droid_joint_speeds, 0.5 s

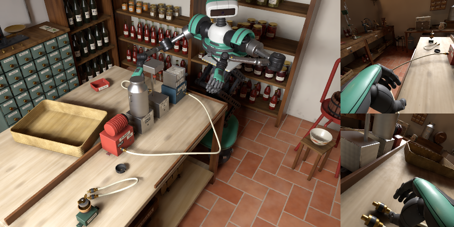R joints 51 39 -37 78 67 -53 2, 648 -203 58, 5 31 -95, 94 29 15, 31, tips 15 24 124, 21 70 126, 4 70 125, -12 70 122, -27 73 109. L joints 78 83 -68 134 39 -78 116, 508 302 219, 49 -23 -84, -60 -78 -14, 32, tips 15 -23 125, 21 -70 125, 4 -70 125, -12 -70 122, -27 -73 109. Torso joints 248. Base. Camera 1703 1241 1192, -54 -58 -61, -73 68 0

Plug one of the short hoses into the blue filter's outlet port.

[-0.02, -0.02, -0.02, 0.01, -0.04, 0.03, 0.03, 0.68, 0.000, 0.000, 0.000, 0.000, 0.000, 0.000, 0.000, 0.000, 0.000, 0.000, 0.000, 0.000, 0.000, 0.000, 0.000, 0.00, 0.00, 0.00, 0.00, 0.00, 0.00, 0.00, 0.67, 0.000, 0.000, 0.000, 0.000, 0.000, 0.000, 0.000, 0.000, 0.000, 0.000, 0.000, 0.000, 0.000, 0.000, 0.000, 0.000, 0.000, 0.000, 0.000]
